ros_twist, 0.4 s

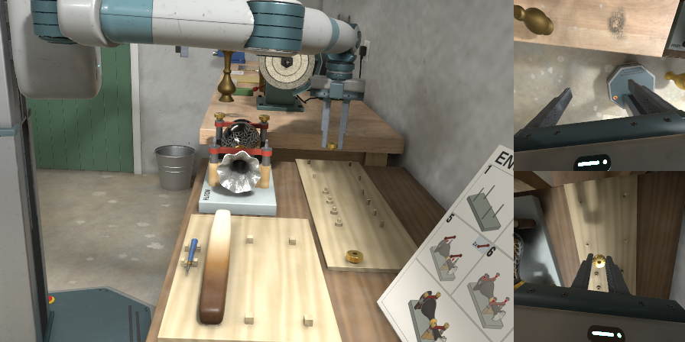R 696 -220 914, 1 0 -100, 87 -50 1, 29. L 380 331 1078, 0 0 -100, 0 -100 0, 128. Base. Camera 180 -1302 1237, 27 91 -33, 96 -26 5

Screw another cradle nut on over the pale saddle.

right_twist: {linear: {x: -0.123, y: -0.041, z: 0.068}, angular: {x: 0.00, y: 0.00, z: 0.68}}
right_gripper: {position: 0.001}
left_twist: {linear: {x: 0.000, y: 0.000, z: 0.000}, angular: {x: 0.00, y: 0.00, z: 0.00}}
left_gripper: {position: 0.128}
cmd_vel: {linear: {x: 0.000, y: 0.000}, angular: {z: 0.000}}
